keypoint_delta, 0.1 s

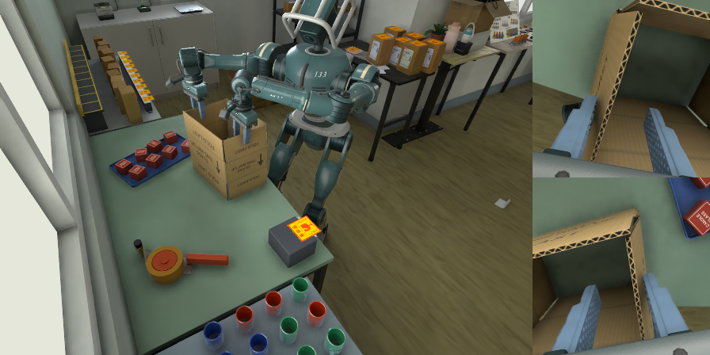R -247 619 1066, 6 100 -8, -62 10 78, 42. L -78 625 920, -6 100 7, -63 -9 77, 46. Base. Camera 880, 1 66 75, 100 -1 0

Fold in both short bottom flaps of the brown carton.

R507501491504494492510500484 L496501506489491513483502522 B500500500
